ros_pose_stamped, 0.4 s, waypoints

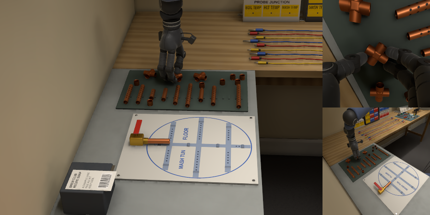R 953 -250 28, 0 0 -100, -12 99 0, 32, tips 0 -28 177, 15 27 178, -15 25 178. Base. Camera -17 1129 913, 51 -68 -52, -82 -58 -5
pose: {position: {x: 0.9530, y: -0.2502, z: 0.0283}, orientation: {x: 0.061, y: -0.998, z: 0.001, w: 0.001}}
gripper: {position: 0.0319}
thumb: {thumb_x: 0.0000, thumb_y: -0.0285, thumb_z: 0.1769}
index: {index_x: 0.0152, index_y: 0.0266, index_z: 0.1782}
middle: {middle_x: -0.0152, middle_y: 0.0253, middle_z: 0.1781}
base: {forward: 0.0000, left: 0.0000, turn_left: 0.000}

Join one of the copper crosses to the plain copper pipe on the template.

pose: {position: {x: 0.9528, y: -0.2504, z: 0.0263}, orientation: {x: 0.062, y: -0.998, z: 0.000, w: 0.001}}
gripper: {position: 0.0137}
thumb: {thumb_x: 0.0000, thumb_y: -0.0167, thumb_z: 0.1735}
index: {index_x: 0.0152, index_y: 0.0180, index_z: 0.1761}
middle: {middle_x: -0.0152, middle_y: 0.0162, middle_z: 0.1760}
base: {forward: -0.0002, left: 0.0000, turn_left: 0.000}
